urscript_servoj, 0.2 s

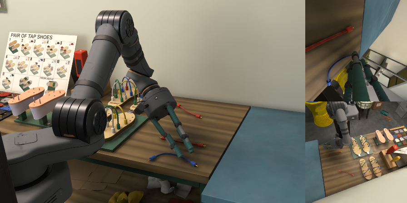R joints 46 -51 47 102 -68 89 -22, 430 -276 41, -41 -68 -60, 59 -71 40, 32. Torso joints 652. Base. Camera -460 -629 598, 82 42 -39, 43 -90 -6
servoj([0.7986, -0.8975, 0.8196, 1.7781, -1.1784, 1.5478, -0.3800])
rq_move(191)
set_torso([0.652])
set_base([0.000, 0.000, 0.0000])

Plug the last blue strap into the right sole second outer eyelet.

servoj([0.8485, -0.9238, 0.8354, 1.8241, -1.1928, 1.4736, -0.3230])
rq_move(203)
